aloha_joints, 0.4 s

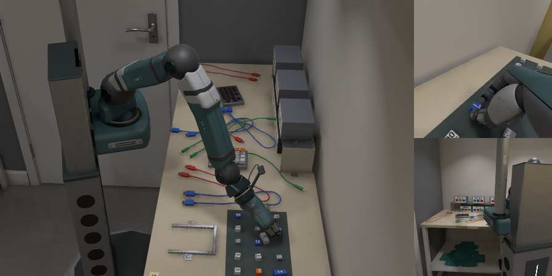R joints 53 49 109 -27 49, 464 -469 17, 57 0 -82, 1 -100 0, 4, tips 16 33 125, 16 60 126, 6 44 68. Torso joints 665. Base. Camera -10 -1475 1184, 19 78 -60, 97 -24 0
[0.917, 0.853, 1.898, -0.463, 0.851, 0.04, 0.016, 0.033, 0.125, 0.016, 0.060, 0.126, 0.006, 0.044, 0.068, 0.665, 0.000, 0.000, 0.000]

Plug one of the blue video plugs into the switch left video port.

[0.920, 0.941, 1.970, -0.827, 1.127, 0.00, 0.016, 0.039, 0.123, 0.017, 0.054, 0.124, 0.006, 0.044, 0.068, 0.665, 0.000, 0.000, 0.000]
